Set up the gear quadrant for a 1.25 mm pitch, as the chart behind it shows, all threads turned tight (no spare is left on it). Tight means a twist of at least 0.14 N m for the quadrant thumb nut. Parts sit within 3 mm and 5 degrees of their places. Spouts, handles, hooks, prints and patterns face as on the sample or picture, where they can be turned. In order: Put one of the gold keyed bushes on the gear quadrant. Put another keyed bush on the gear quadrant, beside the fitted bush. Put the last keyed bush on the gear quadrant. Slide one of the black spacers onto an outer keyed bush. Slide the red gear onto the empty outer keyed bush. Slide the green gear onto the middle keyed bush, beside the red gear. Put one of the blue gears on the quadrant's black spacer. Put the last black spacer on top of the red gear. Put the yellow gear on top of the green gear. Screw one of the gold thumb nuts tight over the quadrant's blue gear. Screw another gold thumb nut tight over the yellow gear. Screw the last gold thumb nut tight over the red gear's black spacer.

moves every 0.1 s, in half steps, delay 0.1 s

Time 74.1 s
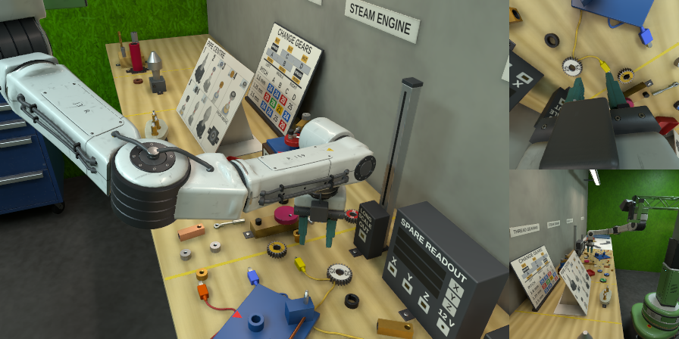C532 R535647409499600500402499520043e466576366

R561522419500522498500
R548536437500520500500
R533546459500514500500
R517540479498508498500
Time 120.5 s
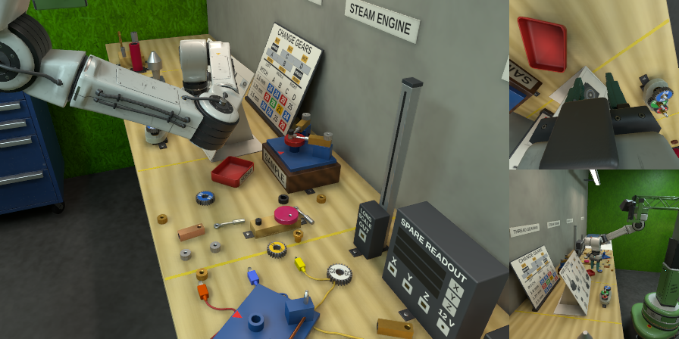C532 R461643525500600501401500510043e478594444

R587498429500490500500
R587498429500490498500
R585498427500490498500
R585498427500490500500
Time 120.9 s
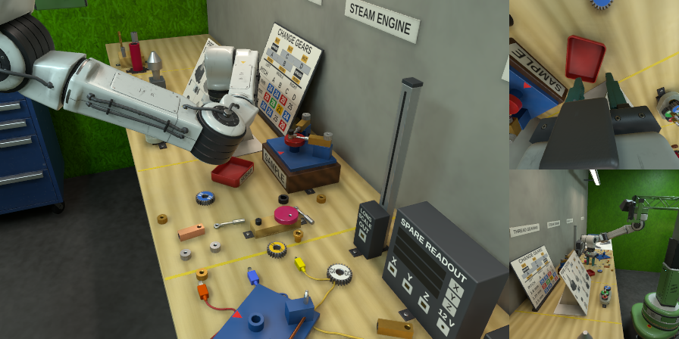C532 R480642510500600500400500503043e481592428

R587498429500492500500e501490439
R587500429498492500500
R585504429498490500500
R585508429500490500500
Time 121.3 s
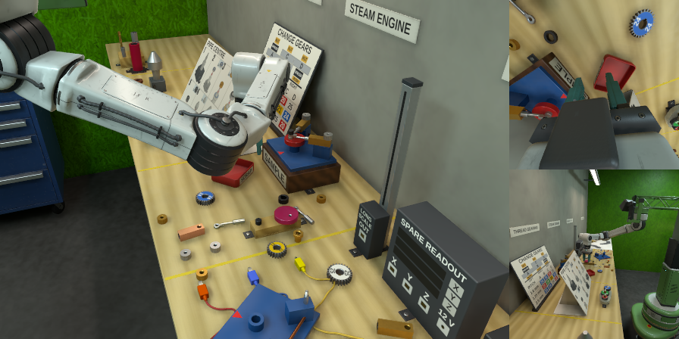C532 R501642493500600500400500495043e482588412

R580526434500490500500
R572544441500492498500
R551560458500492498500
R527562476500494500500
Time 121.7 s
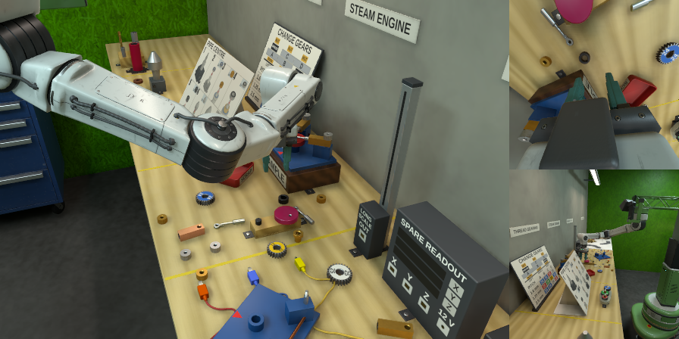C532 R515648481500600500401500489043e482587406

R511548490500496500500e488526504
R504528497
R500512500
hold
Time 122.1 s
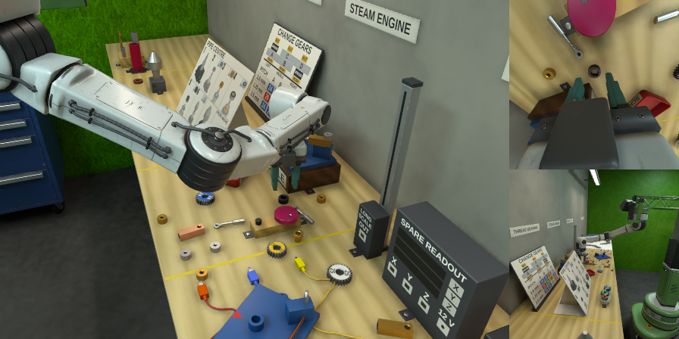C532 R519658478500600500401500486043e479592406

hold
hold
hold
R500510500
R498524500
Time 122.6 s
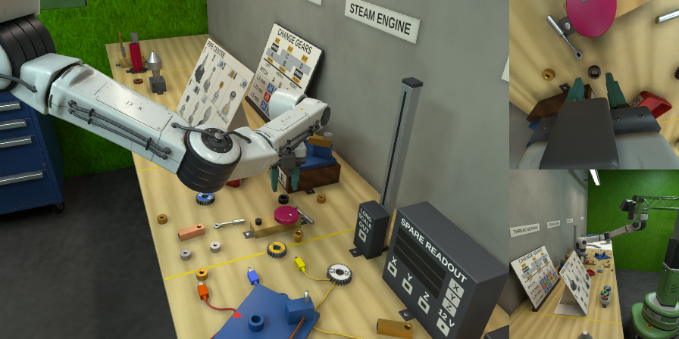C532 R519659478500600500401500486043e479592406

R498534500
R500536500
R500534500
R498528500
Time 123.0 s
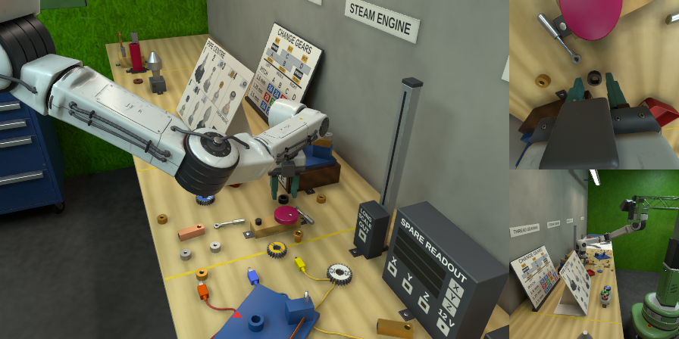C532 R519667478500600500401500486043e478595408

R498514500
R500504500
hold
R500500500500498500474
hold
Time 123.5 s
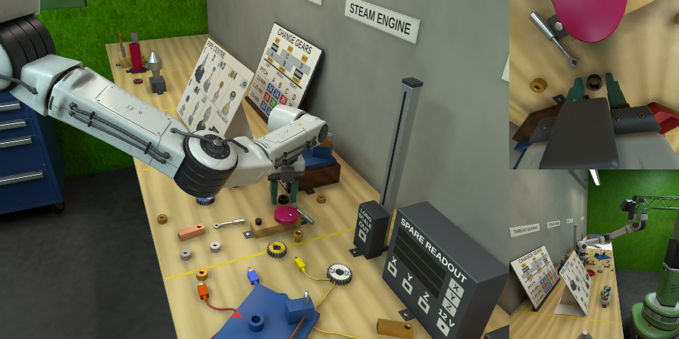C532 R519669478500600500401500486043e478596408

R500498500500500500500
hold
hold
hold
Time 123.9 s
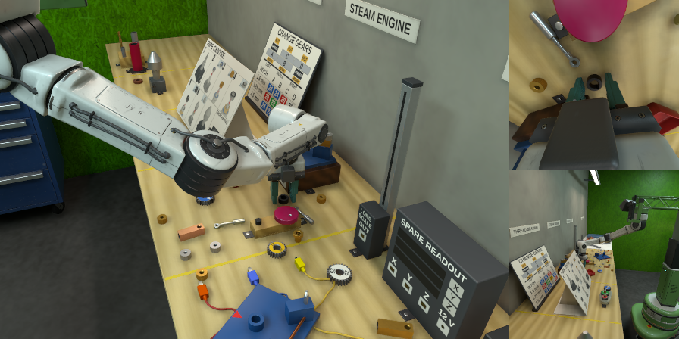C532 R519669478500600500401500485031e478596408

hold
hold
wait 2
R500484500
R498464500
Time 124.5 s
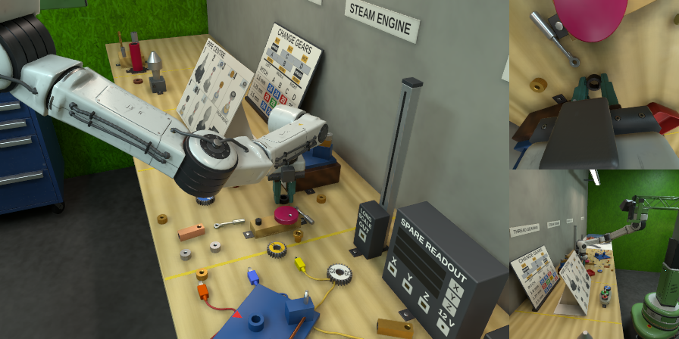C532 R519669478500600500401500485026e478596408

R494440503500504500500
R485426510500510500500
R465422527500514500500
R442432545500516500500e508490513
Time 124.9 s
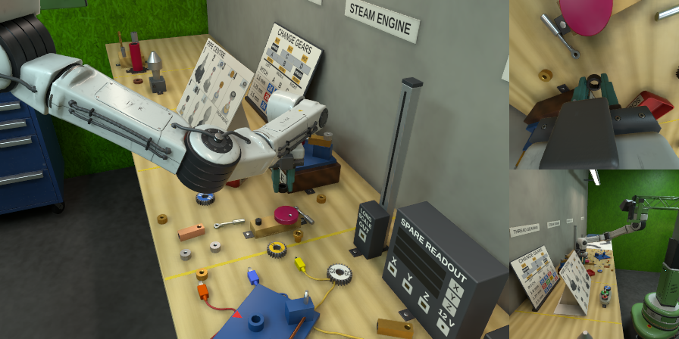C532 R517656480500600500401500490026e480590406

R425452557500516500500e504504526
R418472562500514500500
R414486565500514502500
R413494567500516502500
